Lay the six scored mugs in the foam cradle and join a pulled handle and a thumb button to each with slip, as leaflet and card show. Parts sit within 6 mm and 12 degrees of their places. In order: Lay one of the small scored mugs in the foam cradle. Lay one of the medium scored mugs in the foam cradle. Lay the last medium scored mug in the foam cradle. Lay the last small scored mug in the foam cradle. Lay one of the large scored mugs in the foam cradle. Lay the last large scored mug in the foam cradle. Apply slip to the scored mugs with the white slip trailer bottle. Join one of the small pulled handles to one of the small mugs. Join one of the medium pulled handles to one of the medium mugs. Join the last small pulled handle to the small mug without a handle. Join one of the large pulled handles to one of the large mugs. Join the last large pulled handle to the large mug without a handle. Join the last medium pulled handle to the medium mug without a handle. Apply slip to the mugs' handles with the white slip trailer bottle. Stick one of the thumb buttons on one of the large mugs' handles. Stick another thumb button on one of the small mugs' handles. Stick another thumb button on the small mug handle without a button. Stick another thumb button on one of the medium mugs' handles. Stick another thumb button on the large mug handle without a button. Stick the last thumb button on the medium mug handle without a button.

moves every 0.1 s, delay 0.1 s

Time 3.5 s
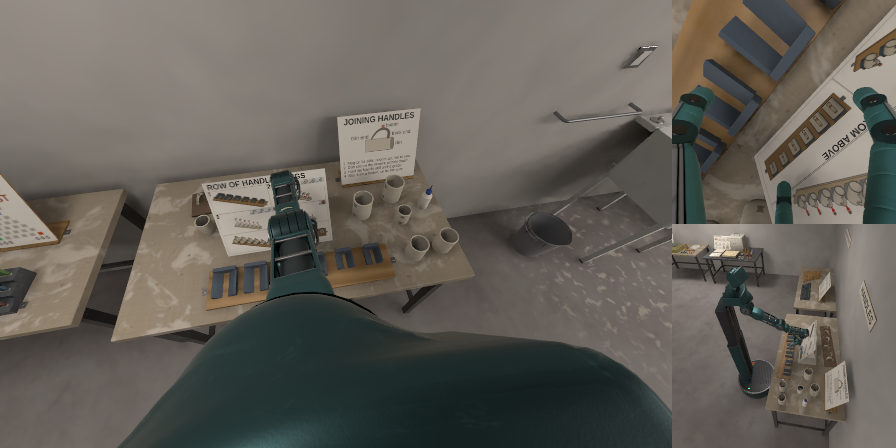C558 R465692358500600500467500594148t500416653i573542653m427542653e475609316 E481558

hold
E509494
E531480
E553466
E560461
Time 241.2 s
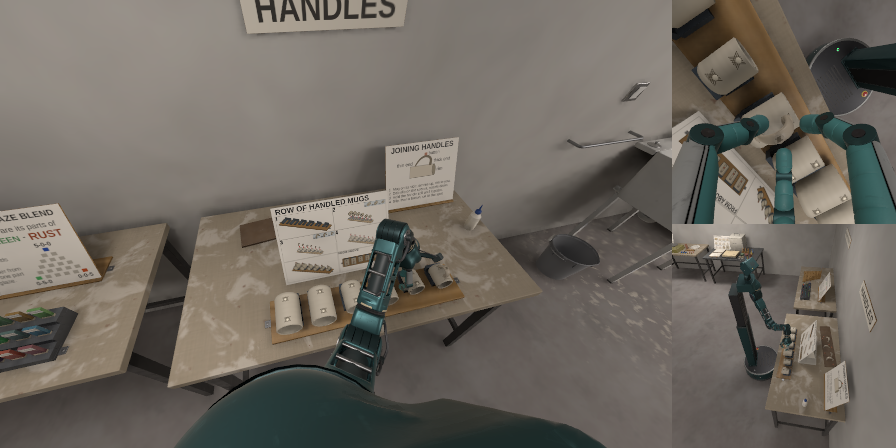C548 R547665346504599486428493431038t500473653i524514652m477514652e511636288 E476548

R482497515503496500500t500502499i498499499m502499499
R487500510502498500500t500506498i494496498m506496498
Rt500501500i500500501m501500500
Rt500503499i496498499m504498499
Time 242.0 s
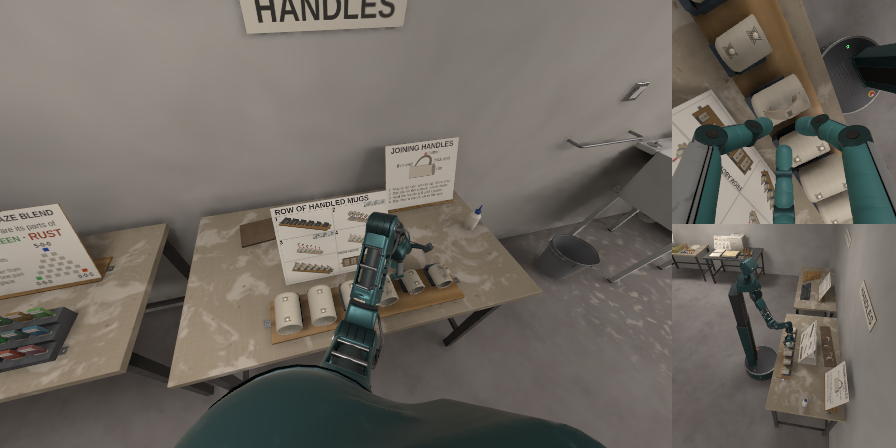C548 R541662351504599490431496428029t500477652i520512652m480511652e508636290 E476548

B500500492
B499500483
B499500474
R502500499 B499500466
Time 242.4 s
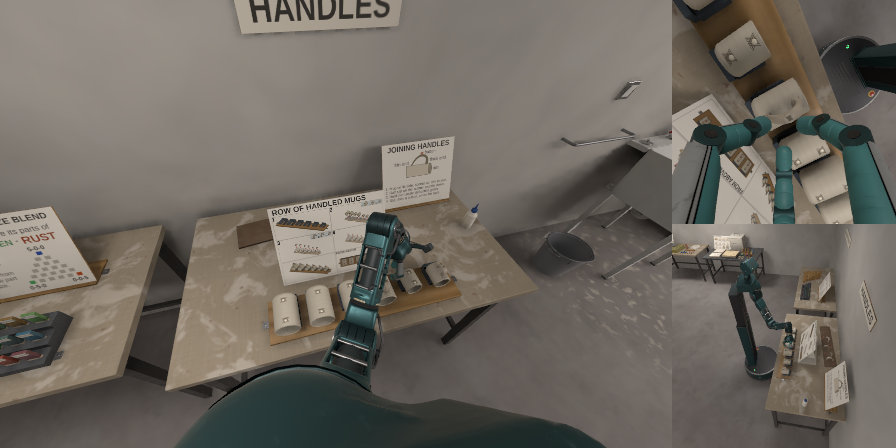C548 R541662351504599490431496428031t500476652i521512652m479512652e509636289 E476548

B499500459
B498500452
B498500444
B498500438
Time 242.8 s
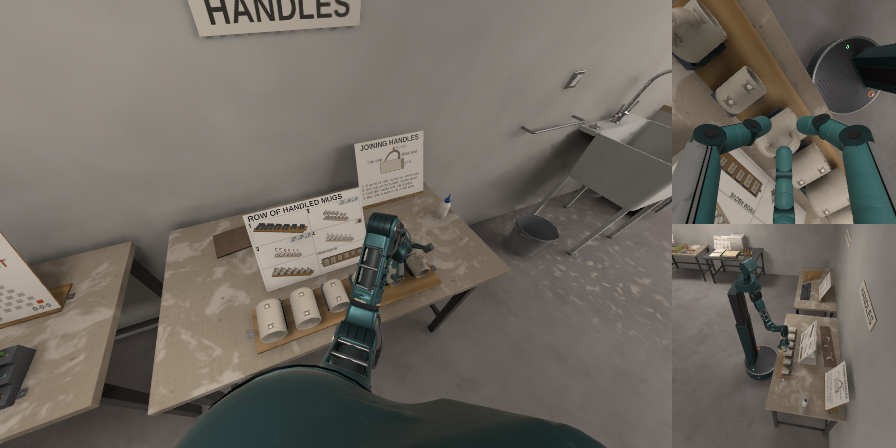C548 R541662351504599490431496428031t500476652i521512652m479512652e508636289 E476548

B498500433
R501500500 B497500429
B497500425
B497500422
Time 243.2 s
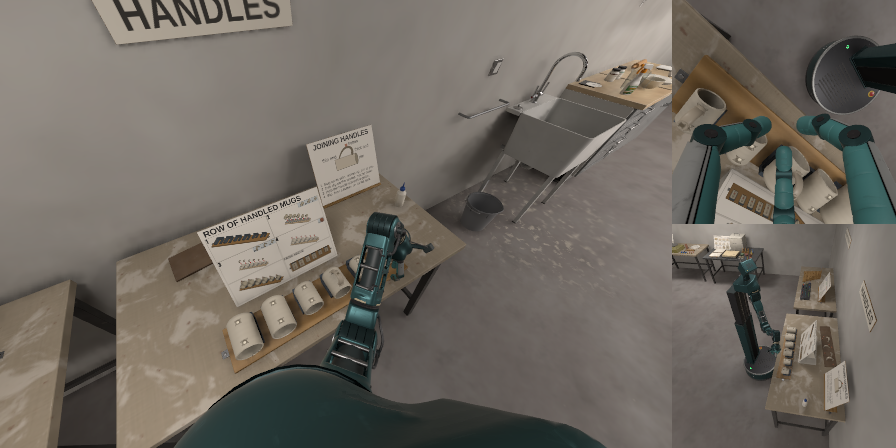C548 R541662351504599490431496428031t500476652i521512652m479512652e508636289 E476548

B497500420
B497500418
B497500419
B497500419
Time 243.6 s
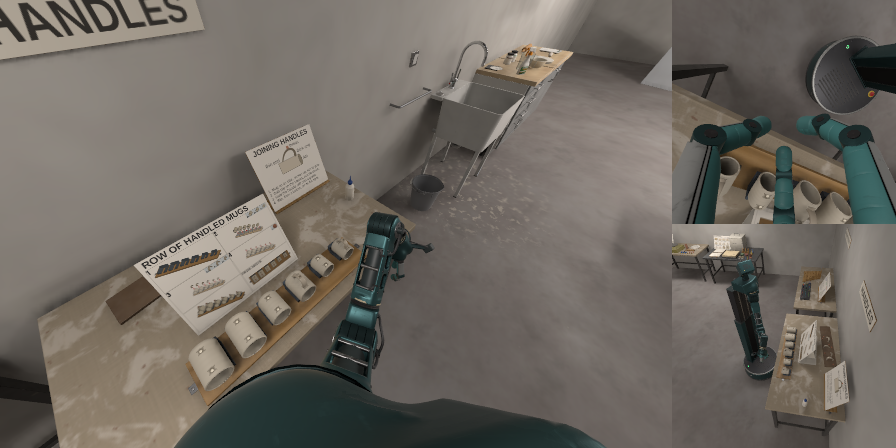C548 R541662351504599490431496428031t500476652i521512652m479512652e508636290 E476548

B497500421
R500500499 B498500424
B498500428
B497500433
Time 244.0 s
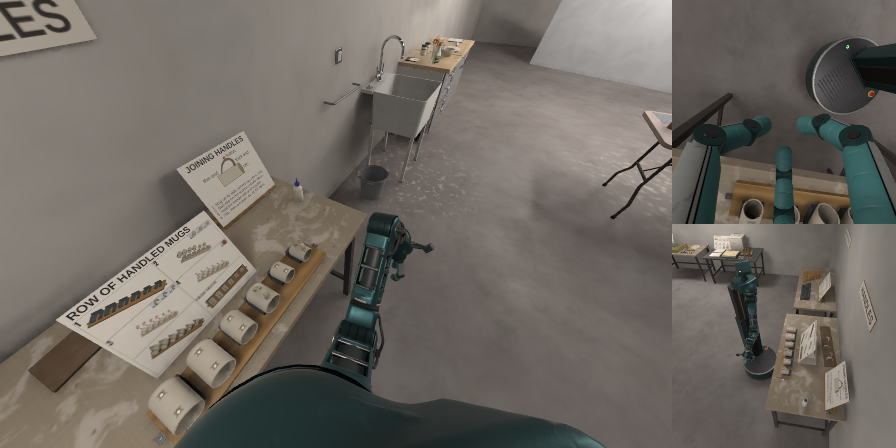C548 R541662351504599490431496428031t500476652i521512652m479512652e508636290 E476548

B497500438
B498500444
R499500500 B499500450
B499500458
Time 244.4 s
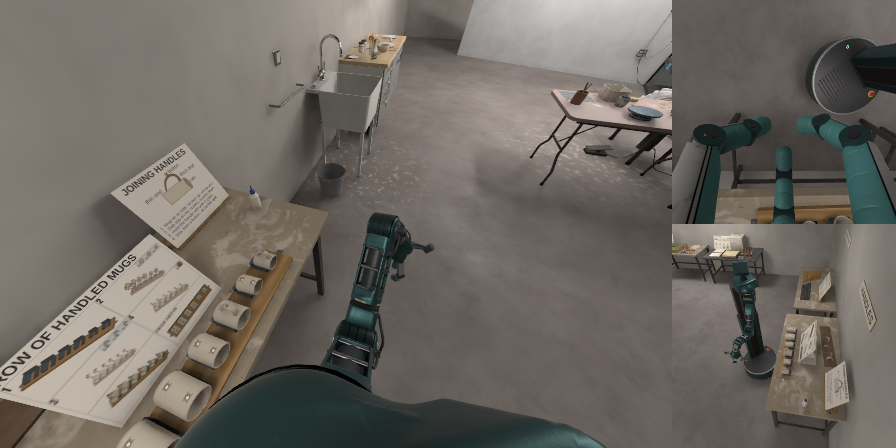C548 R541662351504599490431496428031t500476652i521512652m479512652e508636290 E476548

B498500466
B499500474
B499500482
R499499500 B500500490
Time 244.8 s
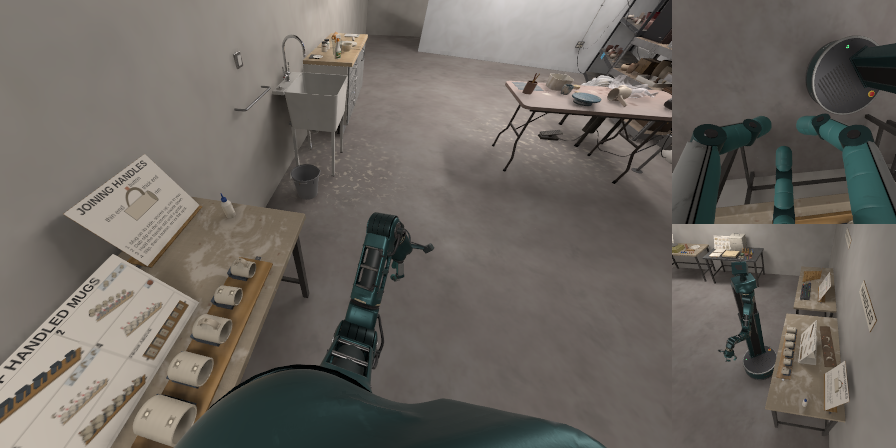C548 R541662351504599490431496428031t500476652i521512652m479512652e508636289 E476548

B501500500
R499500501 B506500509
B513500520
B521501530
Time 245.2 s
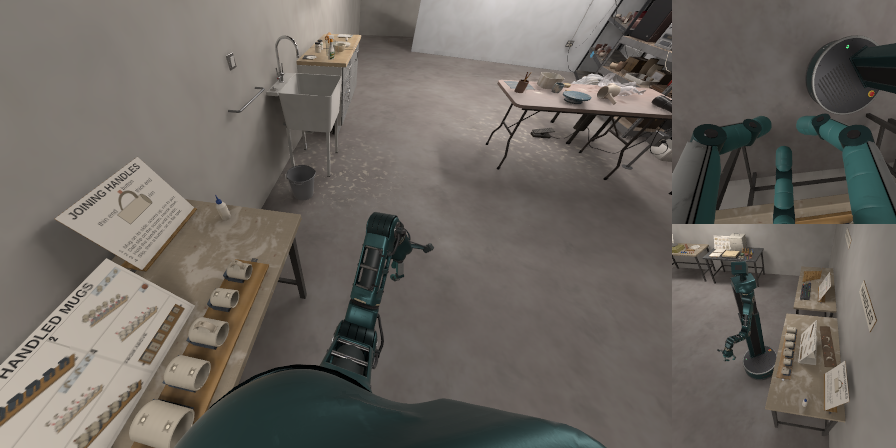C548 R541662351504599490431496428031t500476652i521512652m479512652e508636290 E476548

R497501503500499500500 B528501540
B534502547
B539502555
B544503561
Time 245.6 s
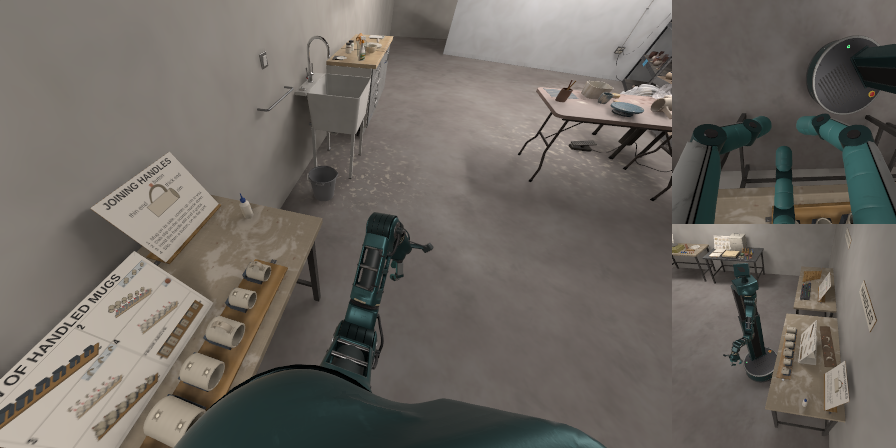C548 R540662351504599490431496427031t500476652i521512652m479512652e508636290 E476548

B547503566
R498500500 B551503571
B554504575
R498500501 B556504578
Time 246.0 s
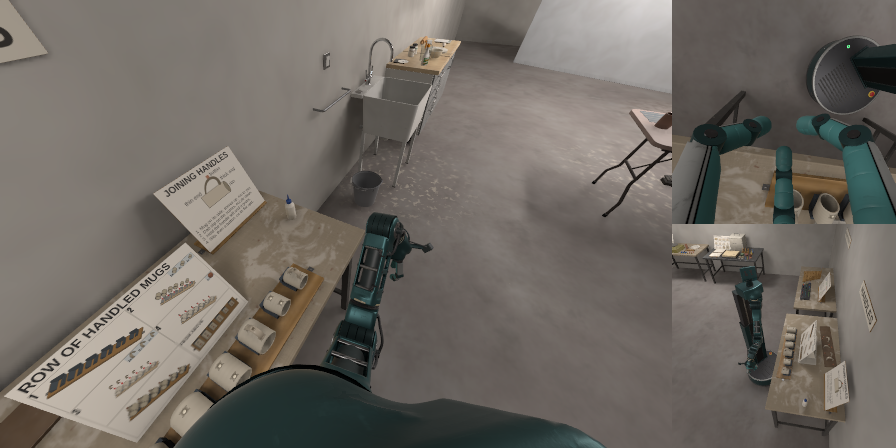C548 R540662351504599490431496427031t500476652i521512652m479512652e508636290 E476548

B557504578
B556504578
B555504578
B554504574
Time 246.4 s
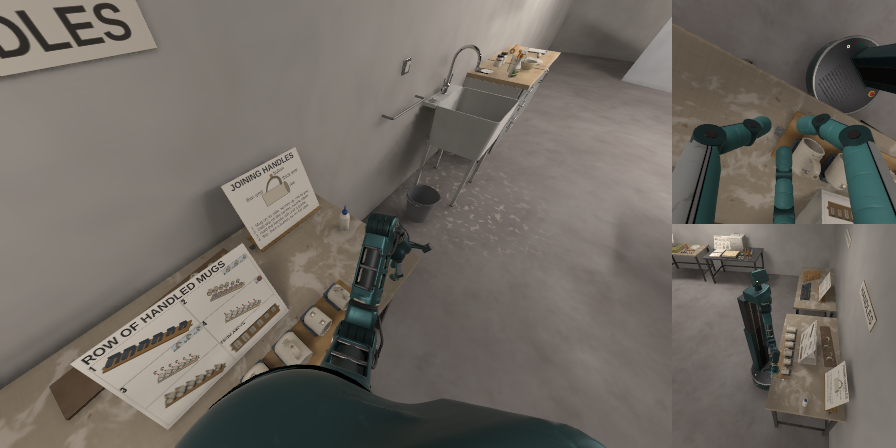C548 R540662351504599490431496427031t500476652i521512652m479512652e508636289 E476548

B551504569
R500500499500500500500 B547503565
B542503558
B537503551
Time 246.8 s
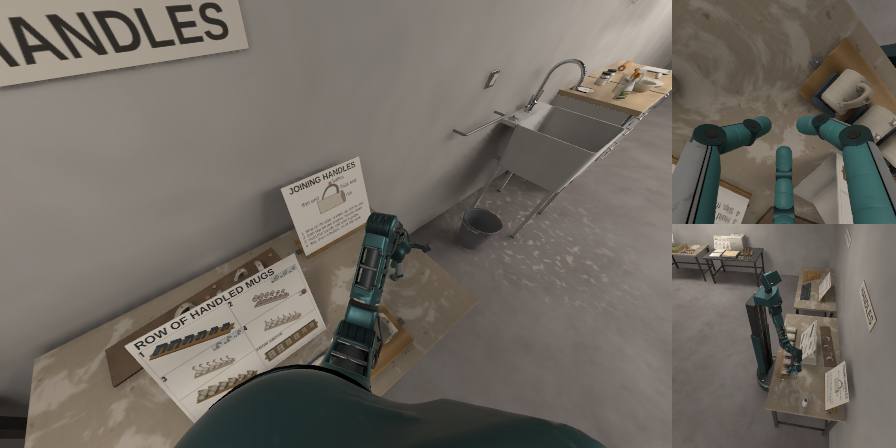C548 R540662351504599490431495427031t500476652i521512652m479512652e508636289 E476548

B532502543
R501498498 B526502534
B519501525
B512501515
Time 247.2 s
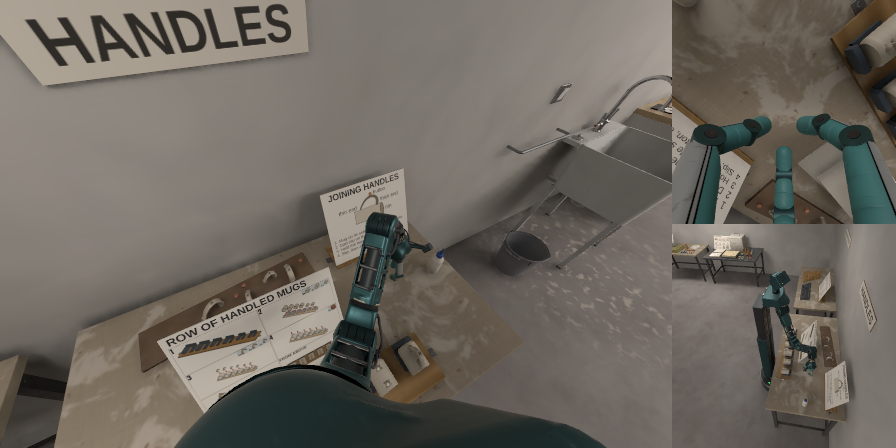C548 R541662351504599490431496427031t500476652i521512652m479512652e509636289 E476548

R502499497 B505501507
hold
R502500498
hold
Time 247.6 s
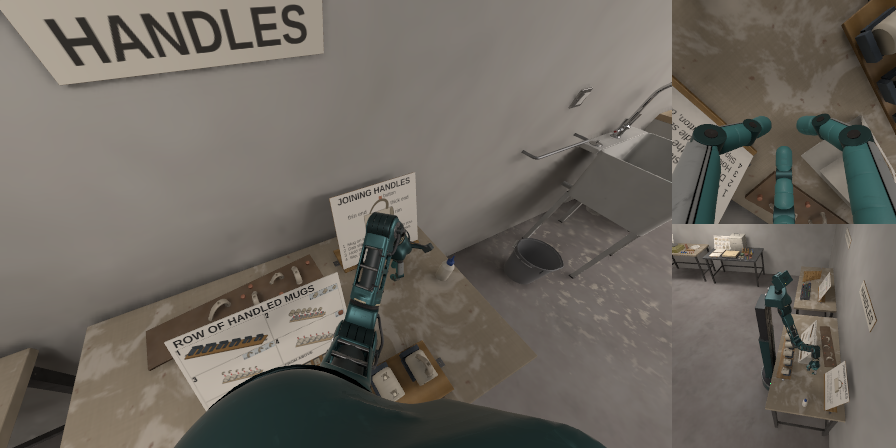C548 R541662351504599490431496427031t500476652i521512652m479512652e508636289 E476548

hold
R499500501
hold
hold
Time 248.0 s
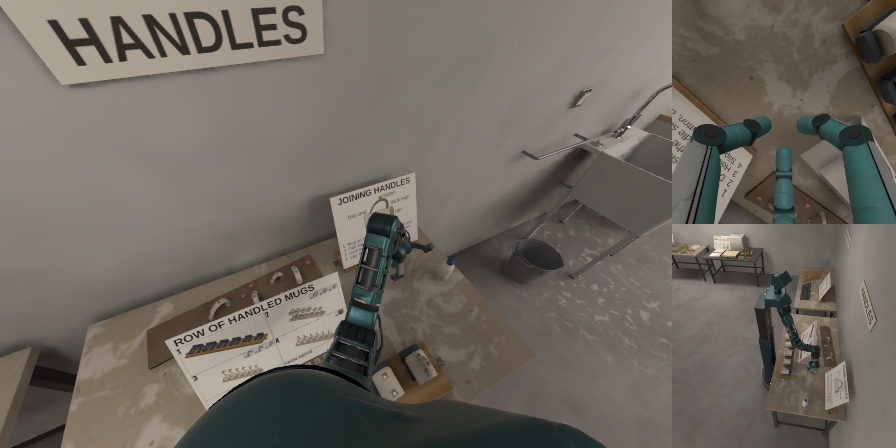C548 R541662351504599490431496427031t500476652i521512652m479512652e509636289 E476548

hold
R500498500 B500500500
R500492500e500492500
R500484501e500483500
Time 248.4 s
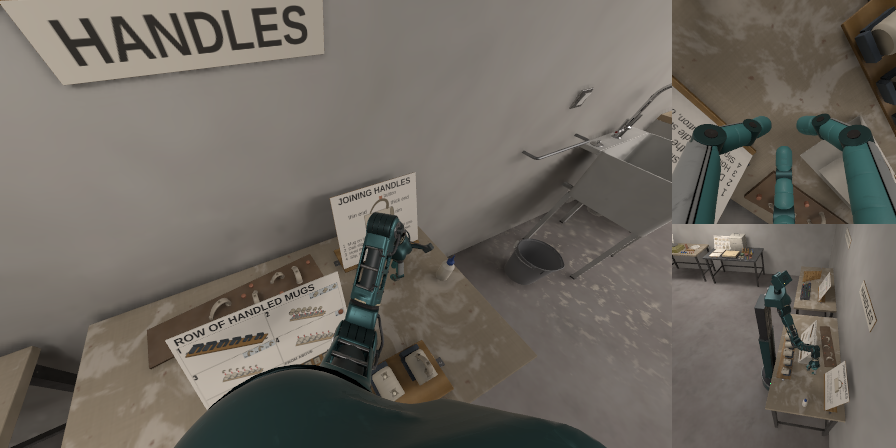C548 R541662351504599490431496427031t500476652i521512652m479512652e508636290 E476548

R500480500e500479499
R500482499e500481499
R500488499e500487499
hold
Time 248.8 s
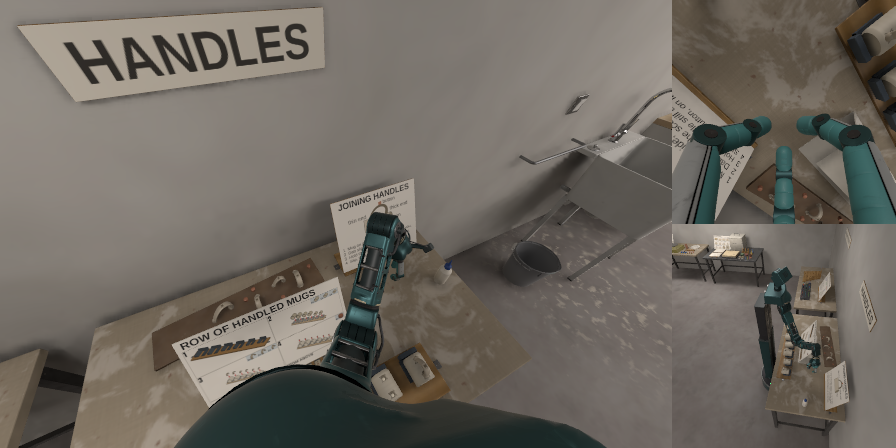C548 R541662351504599490431496427031t500476652i521512652m479512652e508636289 E476548

hold
hold
hold
R500499500
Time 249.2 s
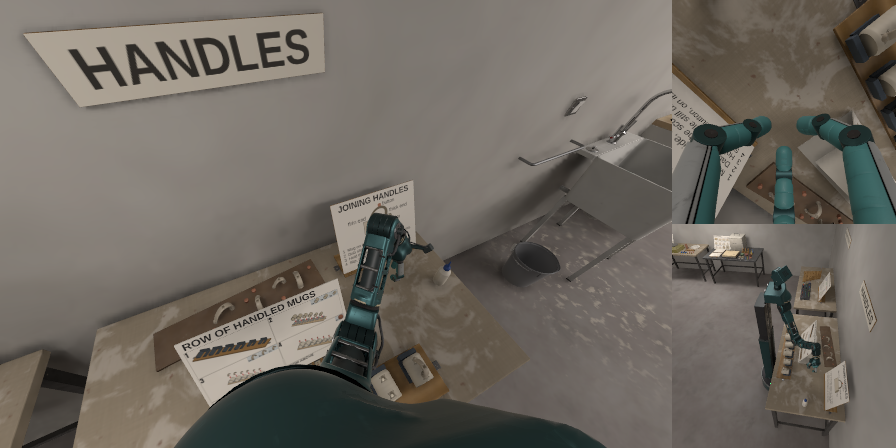C548 R541662351504599490431496427031t500476652i521512652m479512652e508636289 E476548

R496500501500499500500
R487504505498497501500
R476508510497494503500
R465512513496491504500
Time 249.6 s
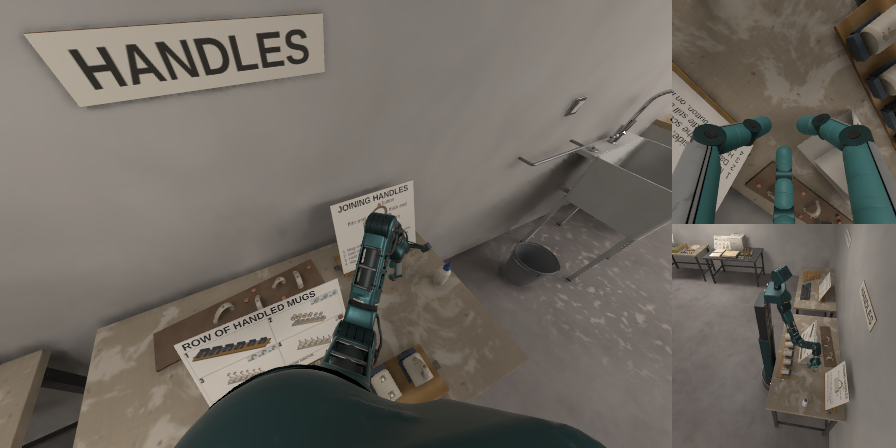C548 R538663352504599489433494426031t500476652i521512652m479512652e507636290 E476548

R455515514496489504500
R448516515496488505500
R444517516496487506500
R443516517496486506500
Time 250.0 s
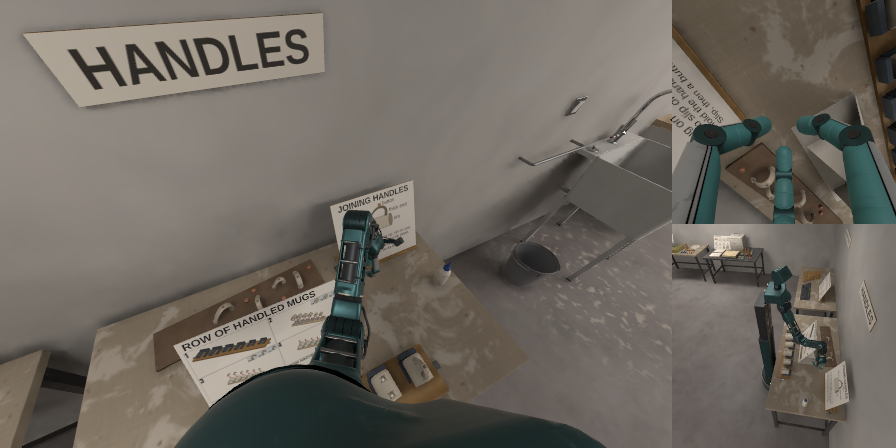C548 R520669358500598483446485417031t500476652i521512652m479512652e501635293 E476548

R443515517495486506500
R443513519494487506500
R442512518494487505500
R441511514495487505500
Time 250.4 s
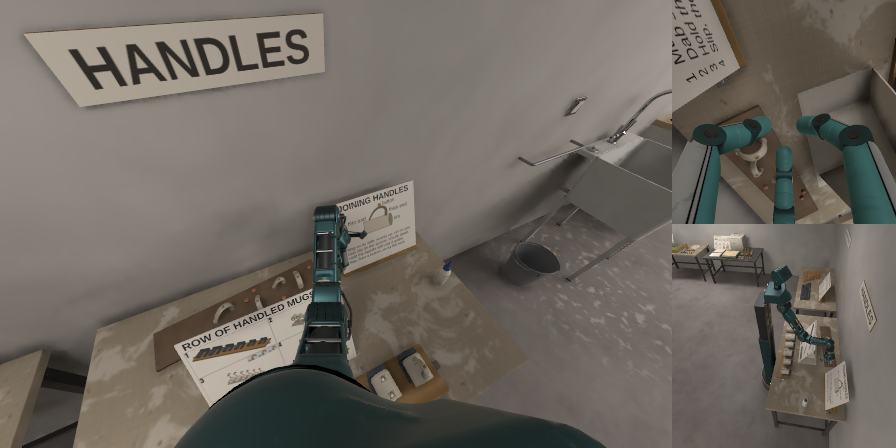C548 R494676365496596474466474410031t500476652i521512652m479512652e492629300 E476548

R441511508497487506500
R442512503500487507500
R446514498502487507500
R452516495504489507500
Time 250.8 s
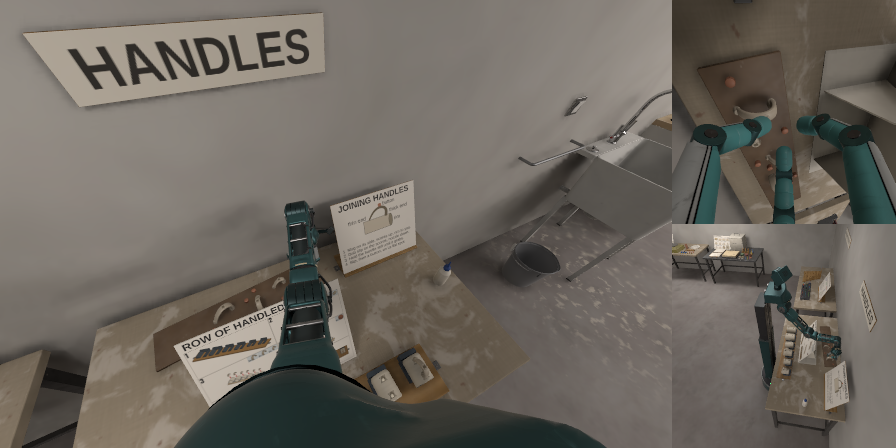C548 R468681369494594467488467407031t500476652i521512652m479512652e482622307 E476548

R459518494505491507500
R468519494504492505500
R477518495503494504500
R485516496
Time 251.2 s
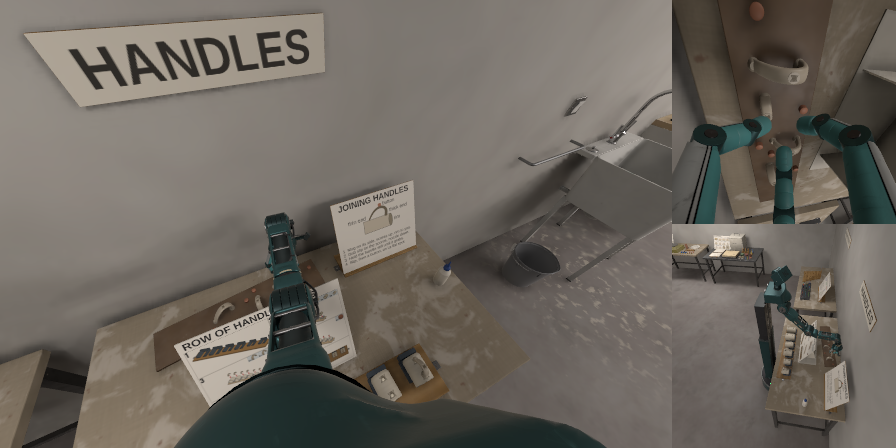C548 R450689367491595471505471404031t500476652i521512652m479512652e475623304 E476548

R492513497500499501500
R497506499
hold
hold
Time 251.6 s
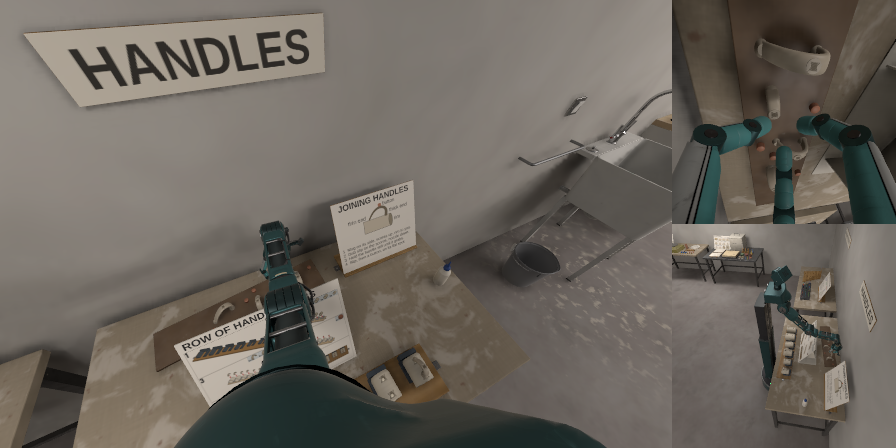C548 R445694366490595471509472404031t500476652i521512652m479512652e474623304 E476548

hold
R495503499t500501500i499499500m501499500
R490507498t500504498i495497498m505497498
R490510498t500502500i498499500m502499500
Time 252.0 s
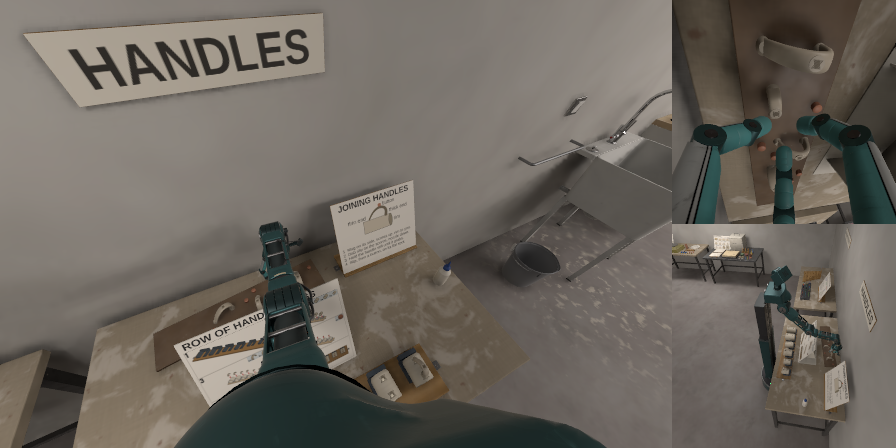C548 R444695366489595471508472404030t500476652i520512652m480512652e473623304 E476548

R494513498t500503499i496498499m504498499
R497516499t500499501i501501501m499501501
R499518500501500501500
R500517500502501501500t500499501
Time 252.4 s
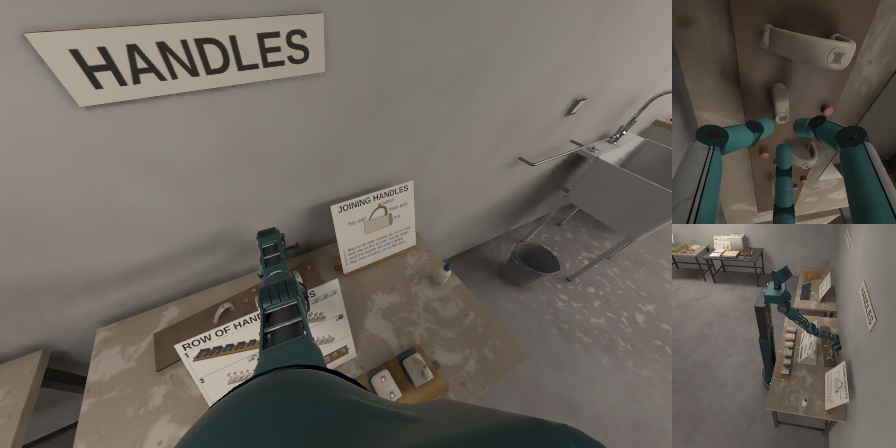C548 R441702365489595471509472404025t500479652i518510652m482510652e471620306 E476548

R501513500
R500508500502500500500
R500505500
hold
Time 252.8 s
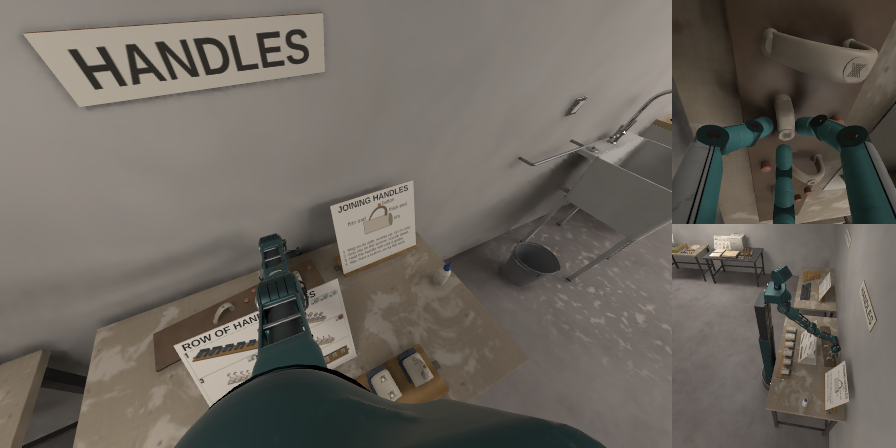C548 R441707365489596474508475404027t500478653i519511652m481511652e470618308 E476548

hold
hold
Rt500505500i496498500m504498500
hold
Rt500505500i496498500m504498500
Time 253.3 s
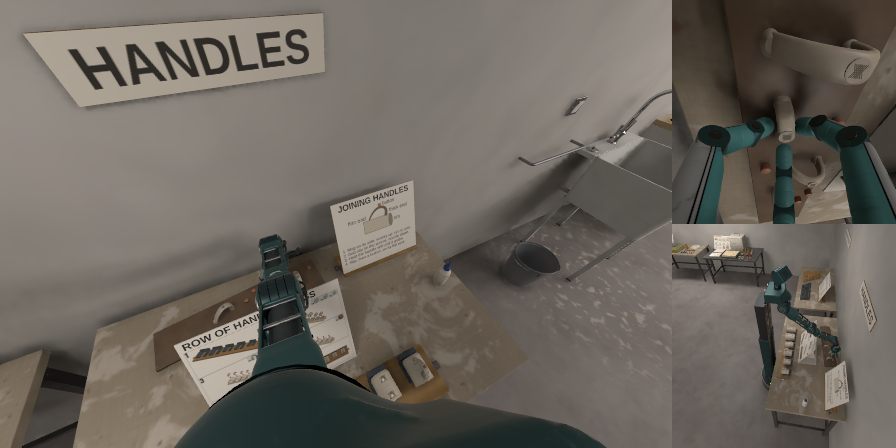C548 R441707365489596474508475404023t500480653i517510652m483510652e470618307 E476548

Rt500505500i496498500m504498500
Rt500505500i496498500m504498500
Rt500505500i496498500m504498500
Rt500506500i496497500m504497500
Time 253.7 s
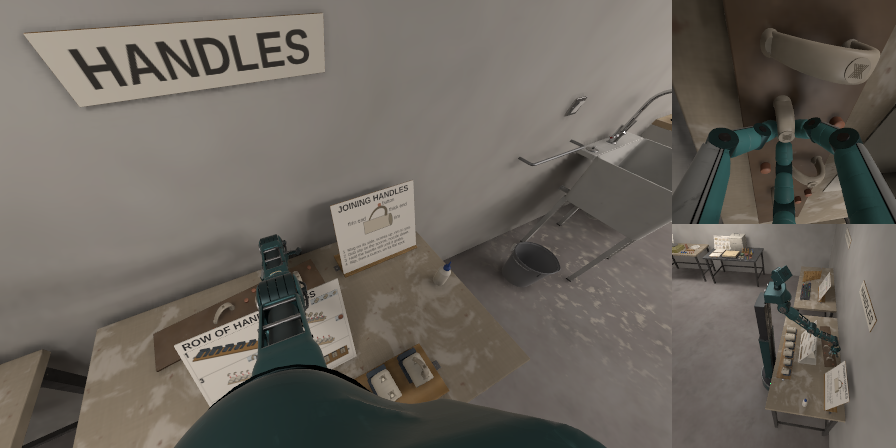C548 R441707365489596474508475404012t500486653i513508653m487507652e470618307 E476548

Rt500501500i499500500m505497500
Rt500503498i496497498m504498498
Rt500507495i490494494m509495494
Rt500509495m509495493
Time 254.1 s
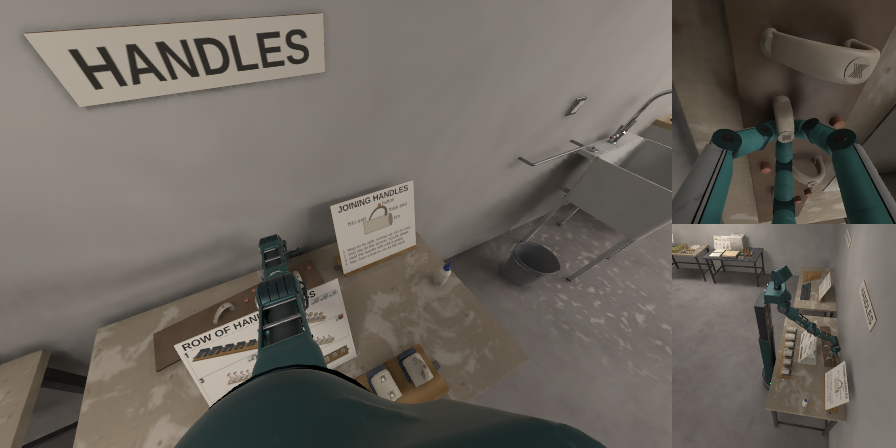C548 R441707365489596474508475404009t500488653i512507653m489506653e470618308 E476548

hold
Rt500507497m509495495
Rm510494495
hold
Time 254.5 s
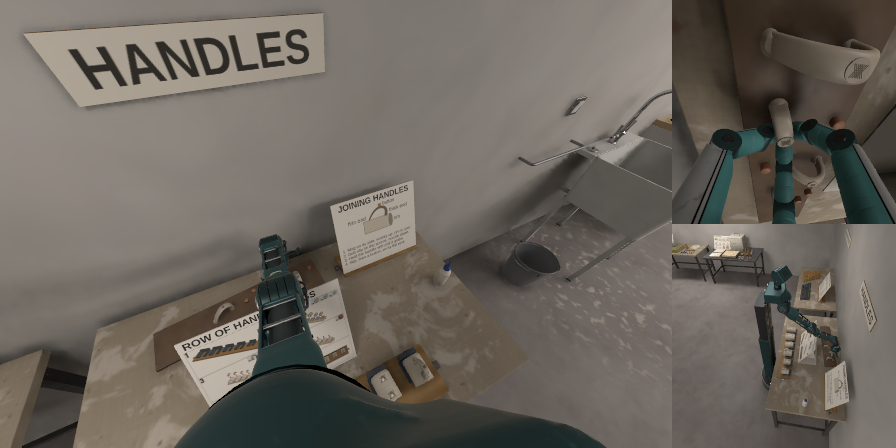C548 R441707365489596474508475404007t500490652i510506652m489506652e470618307 E476548

Ri491495495m511494494
hold
R500496501
R501488501499500500500t500507496i490495495m512493494
R505477501496502499500t500507496i491495495m512493493
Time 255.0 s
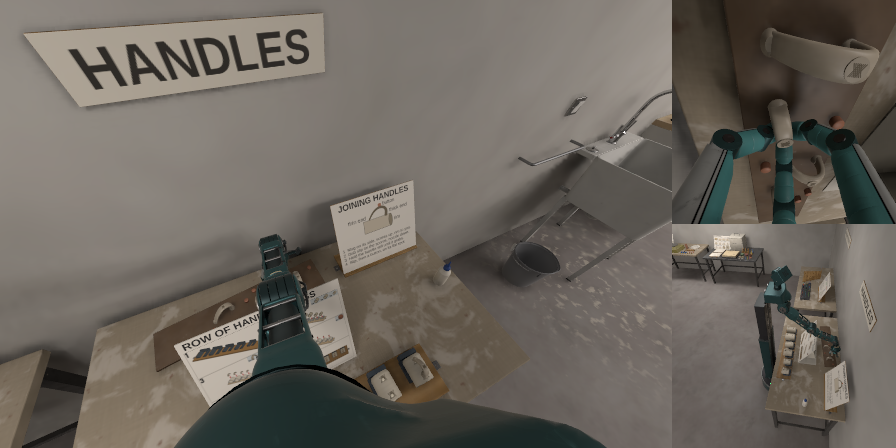C548 R441706365489596474508475404006t500490652i510506651m489506652e470618307 E476548

R513466501493505499500i491495495
R525461501490510498500t500508496i490495494m513492492
R538461500487515498500i489495494
R548465498486519498500i489495494m514492491
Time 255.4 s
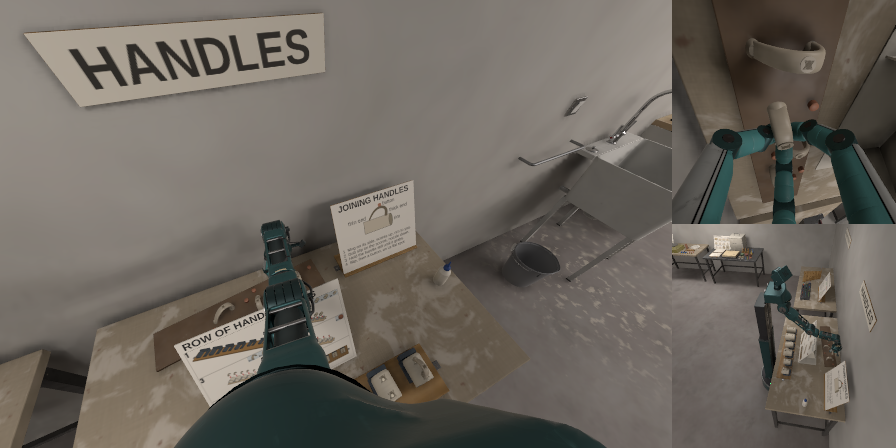C548 R448693365488593466500466406005t500490651i509505651m489506652e474620307 E476548

R554472494487521499500i489495494
R557483488490521500500
R558495482494521500500i489495495
R557503475498520500500i489495495
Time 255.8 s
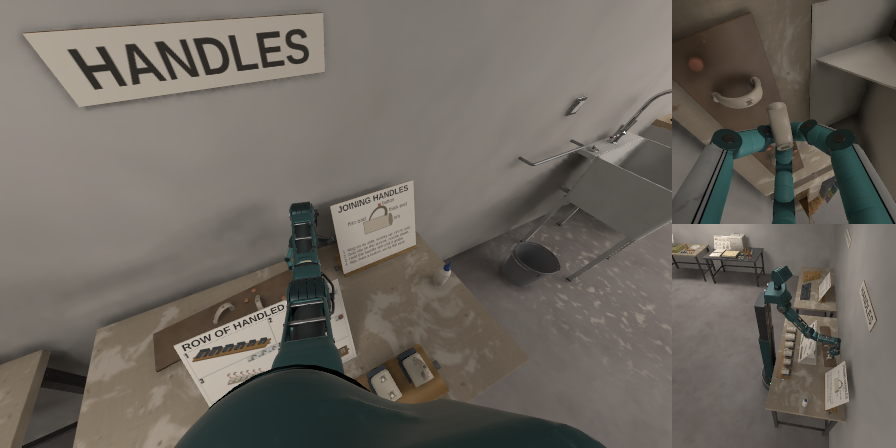C548 R469681362476587456472451418005t500491651i509505651m489506652e486622307 E476548

R554508469501519500500i489495494
R551509465502518500500i489495494
R548508462502517500500i489496494
R546506458501517500500i489496494
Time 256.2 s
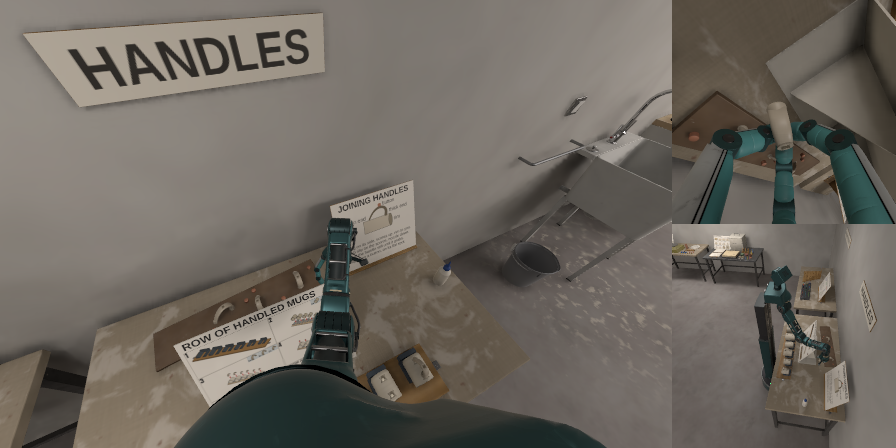C548 R493683350464587466450451429005t500491651i509505651m489506652e498635292 E476548

R544503457499517500500i489496494m514491491
R543501456498518501500i489496494
R542500455496519501500i489496494
R539501453496520500500t499508496i489496494m514491491
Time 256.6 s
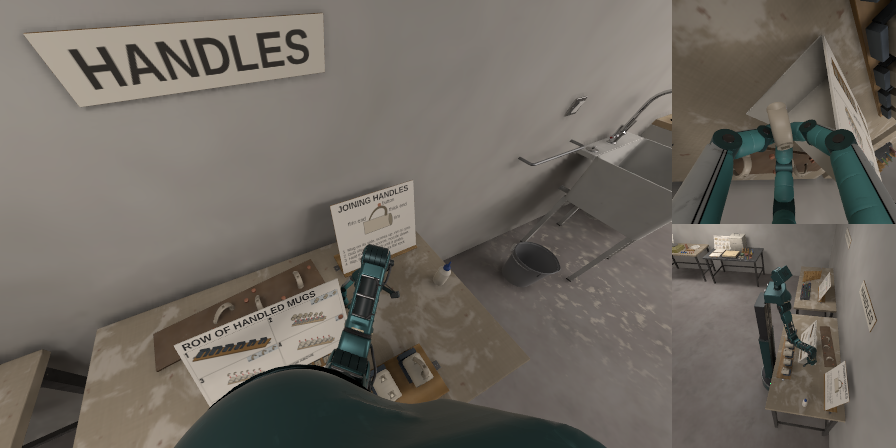C548 R513685331455586478432451445005t500491651i509505651m489506652e505644275 E476548

R534503450496521499500t499508496i489496494m514491491
R524503446498523496500t499508496i489496494m514491491
R512503445500524492500t499508496i489496494m514491491
R502502448502522489500t499508496i489497494m514491491
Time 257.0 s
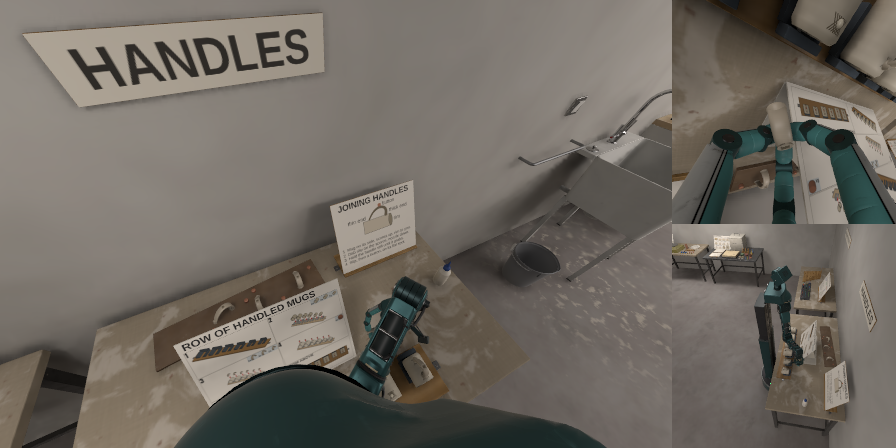C548 R527685309451587491418450472005t500491651i509505651m489506652e504648259 E476548

R496498454504519488500t499508496i489497494m514491491
R494496462504516489500t499508496i489497495m514491491
R495496469503512490500t499508496i489497495m514491491
R498499477503509492500t499508496i489497495m514491491
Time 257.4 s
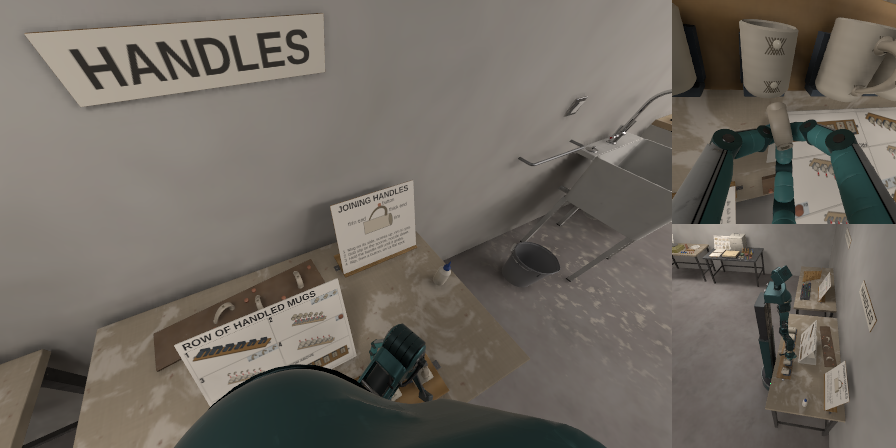C548 R527685290466593509406466497005t500491651i509505651m489506652e489649240 E476548

R502504485502506494500t499508496i489497494m514491490
R503506492501503497500t499508496i489497494m515491490
Ri489497495m514491491
R501501499t499508496i489497495m514491491
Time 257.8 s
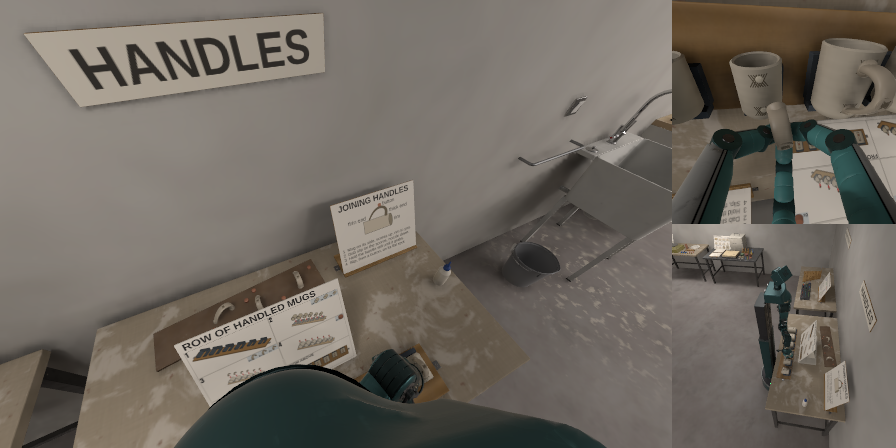C548 R527686282476596516404474506005t500491651i509505651m489506652e479647231 E476548

Rt499508496i489497495m514491491
R500500500t499508496i489497495m514491491
R502500500502501501500t499508496i489497495m514491491
R508502498505504503500t499508496i489497495m514491491
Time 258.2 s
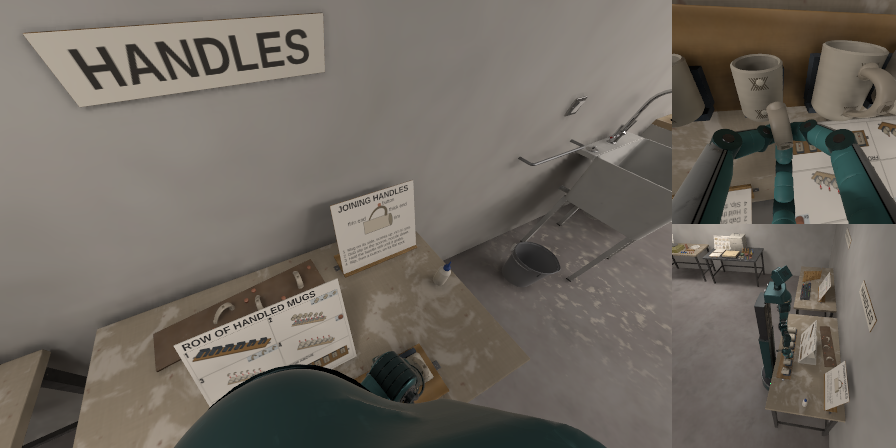C548 R527686282476596515404474506005t500491651i509505651m489506652e479647231 E476548

R511504497506505505500t499507496i489497495m514491491
R512506498507505506500t499507496i489497495m514491491
R510508499507505505500t499507497i489497495m514491491
R507509498507506505500t499508496i489498495m515490490
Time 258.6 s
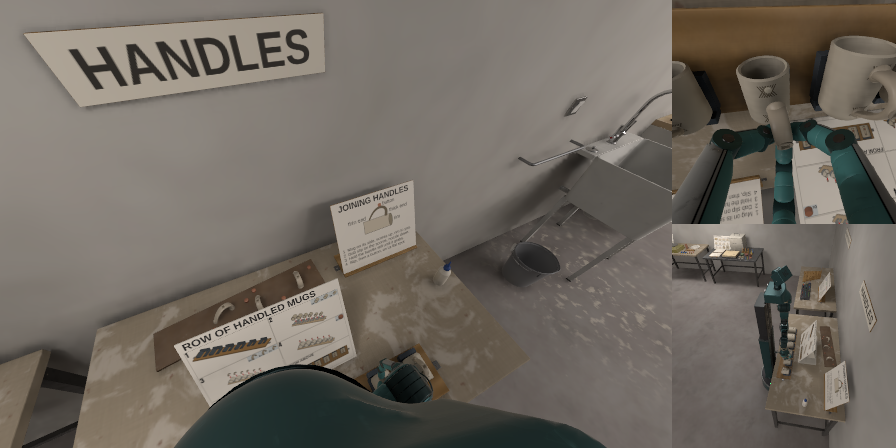C548 R531687281470592526406467509005t500490651i509505651m489506652e478648236 E476548

R504509498506504504500t499508496i489498495m515490490
R501508499503502502500t499508496i490498495m515490490
R500506500t499508496i490498495m514491490
R500505500t499508496i490498495m514490490
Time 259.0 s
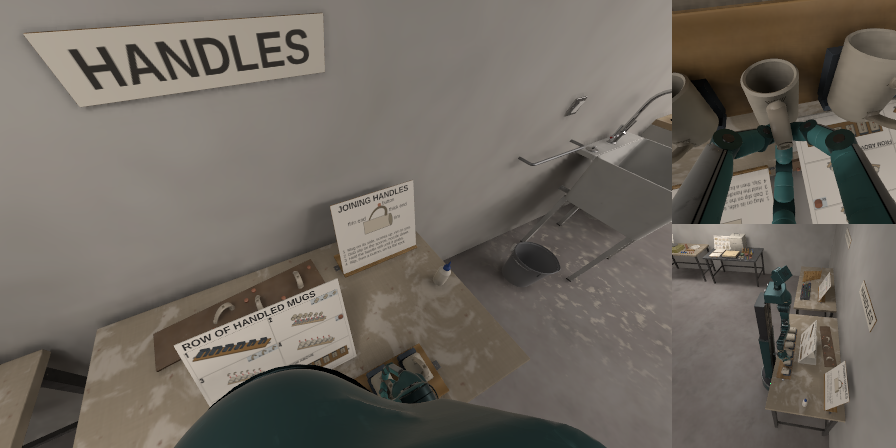C548 R533691281467588535409461512005t500490651i509505651m490506652e477648238 E476548

Rt499508496i490498495m514491491
Rt499507497i490498496m514491492
Rt499507497i490498496m514491492
R499502500t499507497i490498496m514491492
Rt499507496i490498495m514491491
Rt499507496i490498495m514491491
Rt499507496i490498495m514491491
Rt499506497i490499496m514491491
Rt499506497i490499496m514491491
